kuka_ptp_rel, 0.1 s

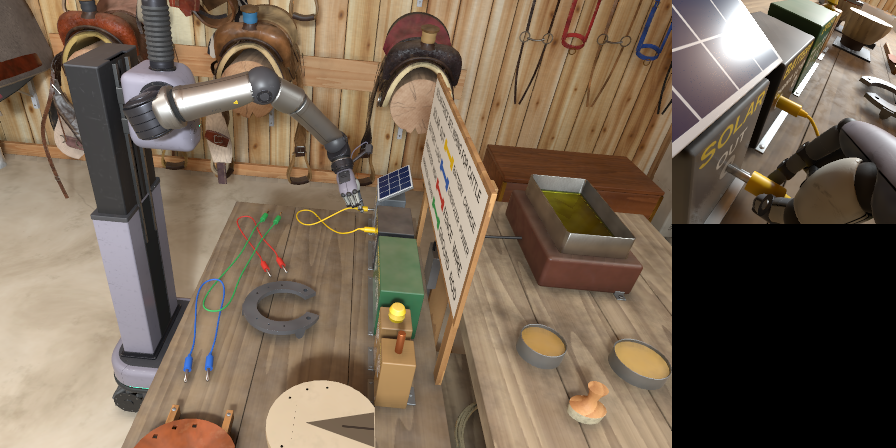R joints 112 -9 25 71 102 66 -10, 609 -72 63, 47 -2 -88, -4 -100 0, 3, tips 13 28 104, 13 50 105, 6 38 54, -9 36 48. Torso joints 786. Base. Camera 555 -1248 759, -1 84 -54, 100 6 7

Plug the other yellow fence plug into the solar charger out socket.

PTP_REL {A1 -0.80, A2 -0.09, A3 0.01, A4 -1.65, A5 0.10, A6 0.23, A7 -0.97}
GRIP(0.0)
SET_thumb({thumb_x 0.9, thumb_y 4.6, thumb_z -3.1})
SET_index({index_x 1.0, index_y -4.1, index_z -4.0})
SET_middle({middle_x 0.0, middle_y -0.1, middle_z -1.4})
SET_ring({ring_x -0.1, ring_y 0.8, ring_z -1.5})
SET_base({forward -0.3, left 0.0, turn_left -0.02})
